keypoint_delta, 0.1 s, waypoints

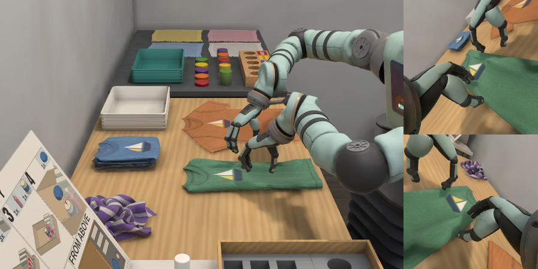R 115 602 1311, 4 99 -13, -90 -2 -45, 44, tips 13 11 104, 18 67 105, 3 68 105. L 145 602 1193, 6 99 13, 94 -1 -34, 43, tips 12 -11 104, 18 -67 105, 3 -67 105. Base. Camera 662, 0 40 92, 100 0 0

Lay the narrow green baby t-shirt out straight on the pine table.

R510505496501498489504501504t500500500i500500500m500500500 L491505494493501512498499499t500500500i500500500m500500500 B500500500
